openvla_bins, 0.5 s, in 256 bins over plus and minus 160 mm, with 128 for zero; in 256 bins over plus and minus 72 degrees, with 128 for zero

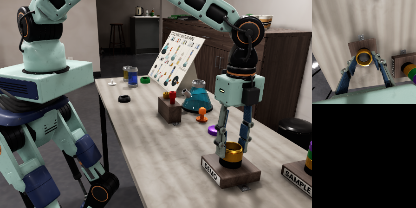R 192 106 668, -1 94 35, 92 -13 36, 54. Base. Camera 1192, 1 -94 -35

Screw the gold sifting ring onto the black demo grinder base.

128 128 127 127 223 164 81 128 128 128
